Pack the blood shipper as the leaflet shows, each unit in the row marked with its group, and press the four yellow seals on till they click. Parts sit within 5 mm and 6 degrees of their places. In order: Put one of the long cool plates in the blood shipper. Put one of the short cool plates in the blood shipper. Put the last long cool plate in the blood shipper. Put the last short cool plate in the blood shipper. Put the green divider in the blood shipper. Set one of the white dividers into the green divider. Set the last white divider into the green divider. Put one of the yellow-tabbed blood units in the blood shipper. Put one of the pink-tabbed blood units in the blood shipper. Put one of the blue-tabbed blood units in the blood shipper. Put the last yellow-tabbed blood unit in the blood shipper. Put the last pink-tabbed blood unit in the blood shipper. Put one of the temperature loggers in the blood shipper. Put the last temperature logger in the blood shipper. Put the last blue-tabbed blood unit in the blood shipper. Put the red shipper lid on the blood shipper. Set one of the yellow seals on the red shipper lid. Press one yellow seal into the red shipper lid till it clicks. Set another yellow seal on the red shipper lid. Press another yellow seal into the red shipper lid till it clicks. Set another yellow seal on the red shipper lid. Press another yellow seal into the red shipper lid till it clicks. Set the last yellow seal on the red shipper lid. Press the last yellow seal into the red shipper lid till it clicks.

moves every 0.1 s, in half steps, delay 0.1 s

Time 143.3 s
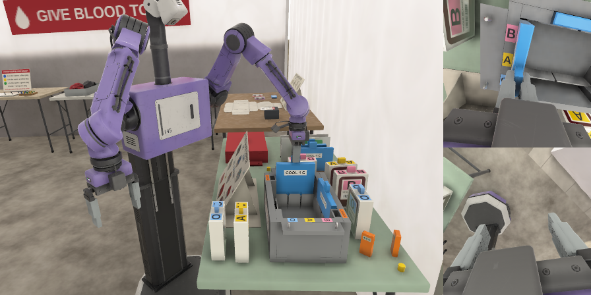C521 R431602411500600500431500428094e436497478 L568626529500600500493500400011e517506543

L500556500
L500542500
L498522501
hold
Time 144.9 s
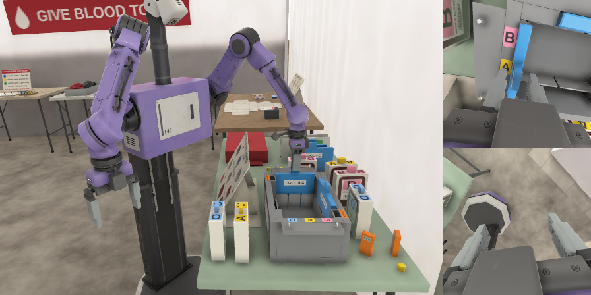C521 R431602410500600500431500428094e436497478 L568628529500600499493499400033e518507543

L524442549
L537458572
L551474595
L558486612502500499495
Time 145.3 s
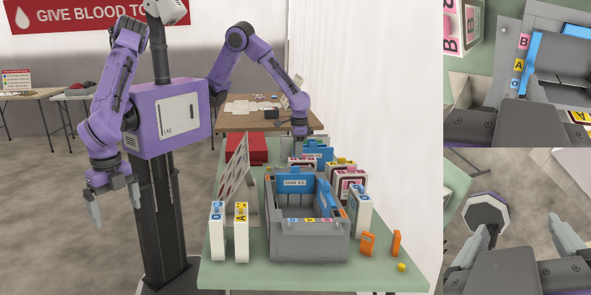C521 R430602410500600500431500428094e436497478 L573620538500600499492499400033e517503548

L562494619
L561500621
L562506623
L562508623
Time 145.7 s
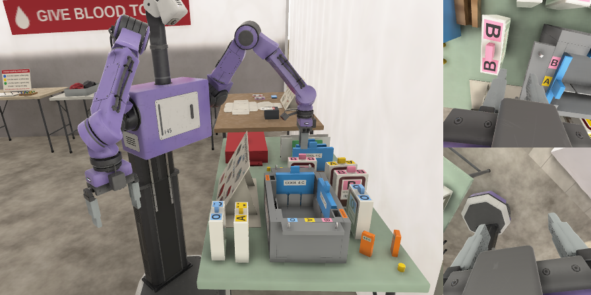C521 R431602411500600500431500428094e436497478 L585619560500600499492499400033e527503561

L564508623502498499500
L564508623e550526558
L563508621e550532558
L561510621e548536560
